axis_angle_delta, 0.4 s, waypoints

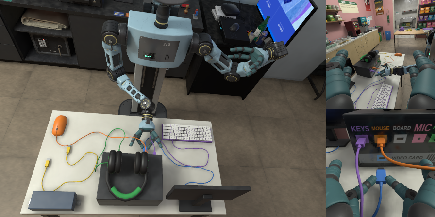R 525 -22 58, 96 0 -27, 0 -100 0, 112, tips 19 -75 127, 19 75 126, -19 16 130, -19 -15 130. L 295 344 483, 40 -91 -7, -91 -39 -14, 112, tips 19 66 131, 19 -66 131, -19 -66 131, -19 66 131. Base. Camera 982 -114 1084, -56 15 -82, 2 99 17

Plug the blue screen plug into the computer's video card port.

right position: -0.1 -0.4 0.1; rotation: -0.37 -0.62 -0.69 0.2; thumb: 0.0 0.0 0.0; index: 0.0 0.0 0.0; middle: 0.0 -2.3 -1.1; ring: 0.0 2.4 -1.2
left position: 0.0 0.1 0.0
base: 0.0 0.0 0.0
